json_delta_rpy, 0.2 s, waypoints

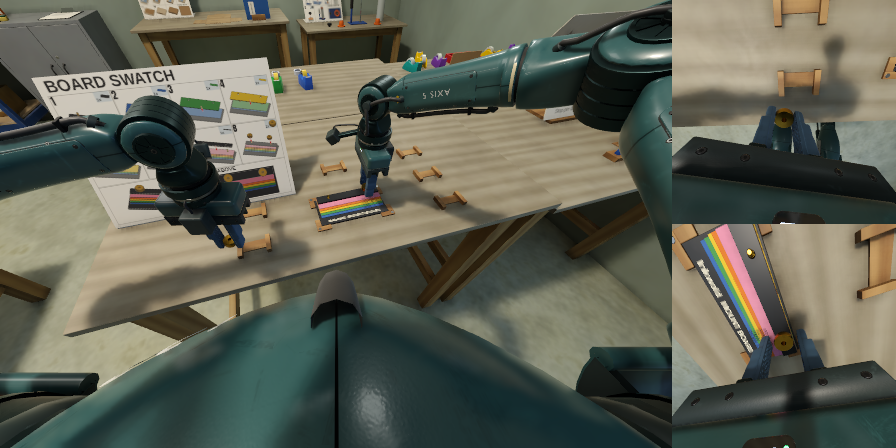R 533 -77 34, 0 0 -100, 98 19 0, 36. L 337 195 77, -1 0 -100, 2 -100 0, 24. Base. Head 0 52. Camera 105 0 418, 62 0 -78, 0 -100 0

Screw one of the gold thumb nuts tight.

{"right": {"position": {"x": -2.0, "y": -3.0, "z": 16.5}}, "left": {"position": {"x": 12.0, "y": -11.0, "z": -0.5}, "rotation": {"roll": 0.0, "pitch": 0.0, "yaw": 4.5}, "grip": 0.14}, "base": {"forward": 0.0, "left": -0.1, "turn_left": 0.0}}
